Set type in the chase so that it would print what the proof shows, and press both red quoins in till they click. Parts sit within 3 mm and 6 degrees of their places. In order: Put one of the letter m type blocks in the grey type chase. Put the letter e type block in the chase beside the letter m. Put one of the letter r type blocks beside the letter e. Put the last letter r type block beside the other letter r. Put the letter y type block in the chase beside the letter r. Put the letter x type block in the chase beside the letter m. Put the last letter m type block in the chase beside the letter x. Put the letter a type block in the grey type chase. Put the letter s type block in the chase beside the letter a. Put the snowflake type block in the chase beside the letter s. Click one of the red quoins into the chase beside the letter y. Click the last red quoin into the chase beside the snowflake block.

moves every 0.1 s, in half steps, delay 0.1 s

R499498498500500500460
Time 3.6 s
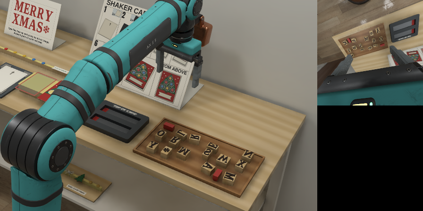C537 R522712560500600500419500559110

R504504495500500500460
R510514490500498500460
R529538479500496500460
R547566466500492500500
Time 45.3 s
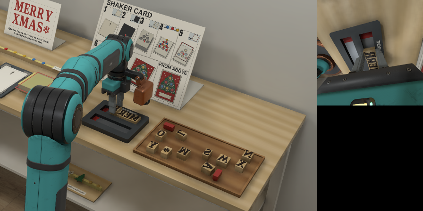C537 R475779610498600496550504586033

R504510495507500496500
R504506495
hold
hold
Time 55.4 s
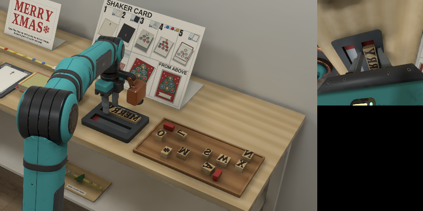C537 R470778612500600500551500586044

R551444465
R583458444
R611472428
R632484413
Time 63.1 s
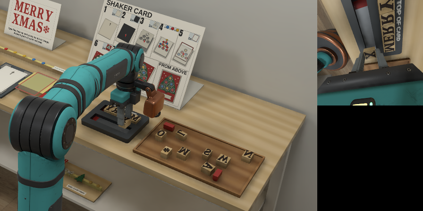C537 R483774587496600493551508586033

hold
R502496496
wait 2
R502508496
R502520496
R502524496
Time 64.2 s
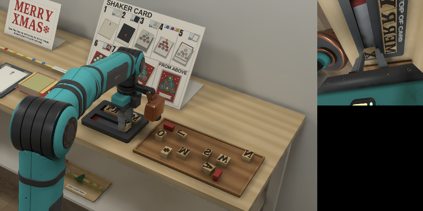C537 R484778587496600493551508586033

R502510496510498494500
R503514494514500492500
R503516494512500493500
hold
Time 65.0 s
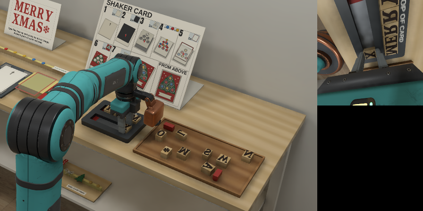C537 R484781587499600500550500586033

R502500496499500498515
R502500496499500498512
hold
hold
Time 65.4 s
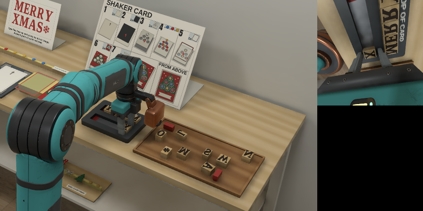C537 R485782587500600500550500586045

R501490497
R501480497
R504466495
R509450492
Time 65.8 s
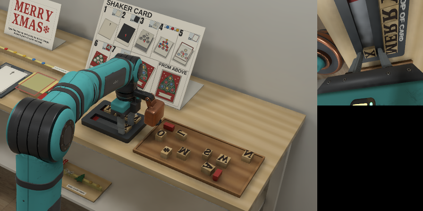C537 R485780587500600500550500586045

R527444482
R551446468500502500500
R581456448
R610472431500504500500
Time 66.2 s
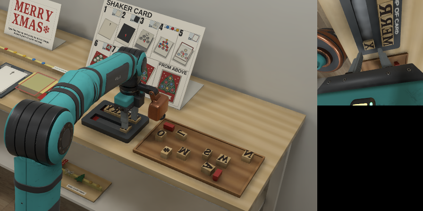C537 R490772583500600500551500586045

R632484417500504500500
R644494410500504500500
R646500410500504500500
R644508410
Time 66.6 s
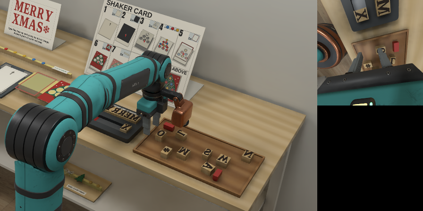C537 R511771571499600500552500585045

R628516419499504498500
R606522432
R575520450
R546516468
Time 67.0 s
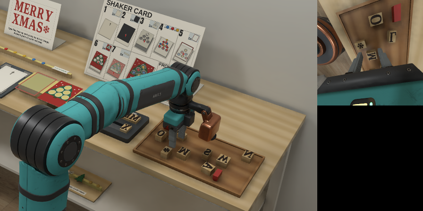C537 R528773560499600500554500584045

hold
hold
hold
hold
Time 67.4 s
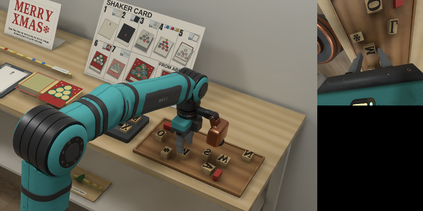C537 R531775558500600500554500584045

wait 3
R497498499
hold
hold
R497506499
R499516498
R500524500
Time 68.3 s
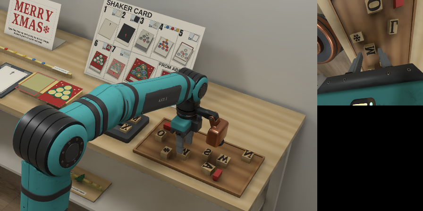C537 R531775559500600500554500584045

R500528500
R499524498
R499518498
R499510498
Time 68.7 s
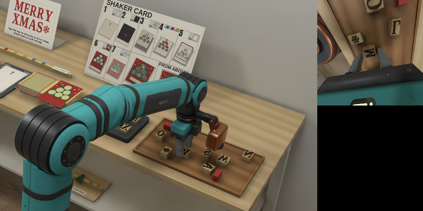C537 R531779559500600500554500584045

hold
hold
R499498498502500499479
hold
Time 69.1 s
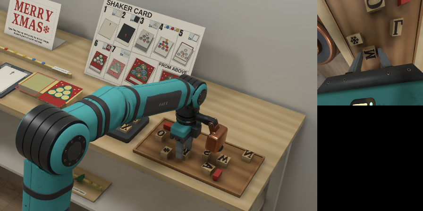C537 R531781559500600500554500584044

hold
hold
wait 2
R499486498
R497472499
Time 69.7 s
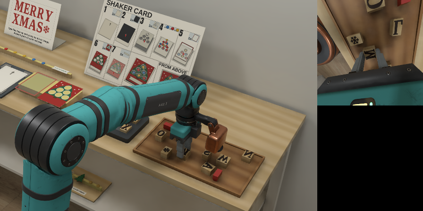C537 R531780559500600500554500584033

R497450499500498500500
R494436502500494500500
R485436507498478501500
R475444513498460501500
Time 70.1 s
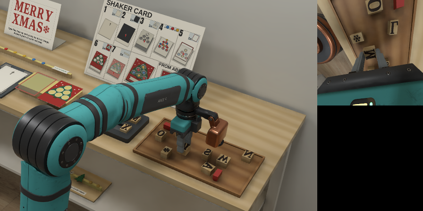C537 R530773559500600500551500586033

R459462522498432501500
R447478528498410501500
R437488535498394501500
R430494539498384501500
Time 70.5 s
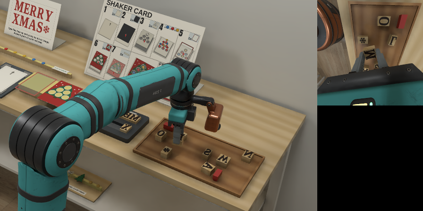C537 R525768562500600499521501598033

R429496540498380500500
R427498539498378500500
R426498540498376500500
R427498540498376499500
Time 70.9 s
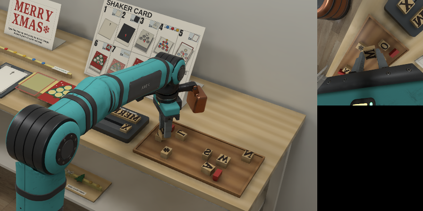C537 R513768569502600498452503588033

R428498541498376499500
R427496542498378499500
R428496543499378499500
R428496543499378498500
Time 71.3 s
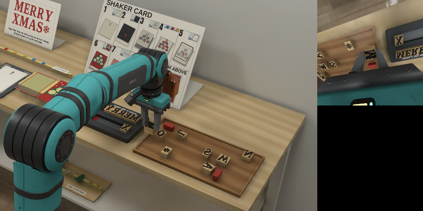C537 R502768576504600498409505542033

R429498541499376498500
R429498542499376498500
R428498542502376498500
R428500542502378498500
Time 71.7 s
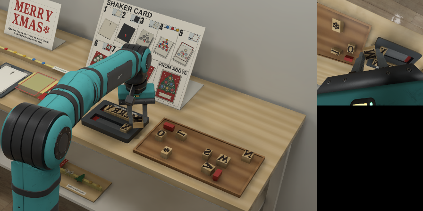C537 R491768582506600501403506478033

R429508542502380498500
R433516538503388499500
R443524533503404499500
R456528526503424500500
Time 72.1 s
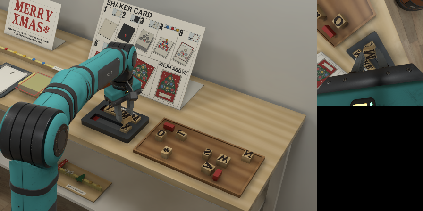C537 R481770589505600505432508427033

R470524515500450500500
R483516508500472500500
hold
hold
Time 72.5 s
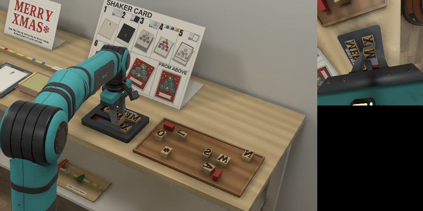C537 R477774591504600507449508415033

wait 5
R502496496
hold
hold
R501510497
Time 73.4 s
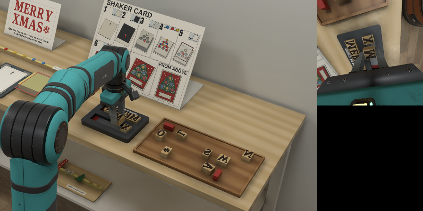C537 R478774591504600507450508414033

R501520497
R501524497
R501520497
R500514496
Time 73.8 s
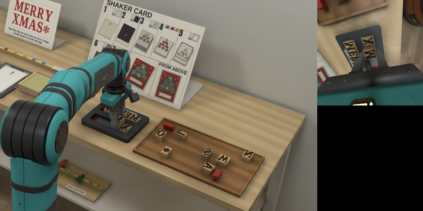C537 R478777591504600506450508414033

R499510494
R500508493496500505500
R501508495491500508500
R503512498488500507500
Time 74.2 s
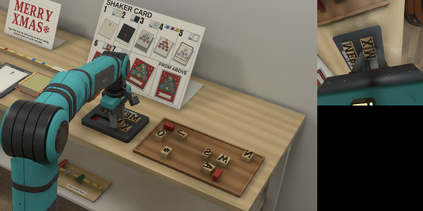C537 R477779590503600506449507414033

R505516497488500507500
R505512497
R505508497
hold
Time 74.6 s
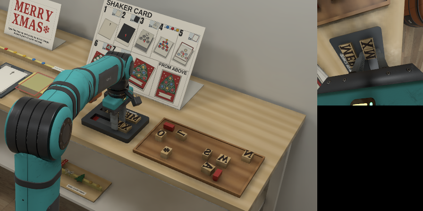C537 R478781590500600500449500414033

hold
hold
R502500496499500498515
R502500496499500498505
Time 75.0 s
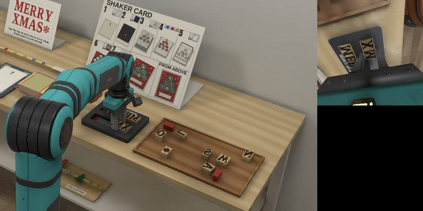C537 R478781590499600500449500414047

hold
hold
R499490498
R501480497
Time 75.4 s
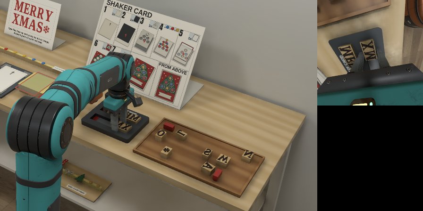C537 R478781590500600500449500414038

R504464495500502500500
R510450489500506500500
R527444479501518502500
R552446462503536501500
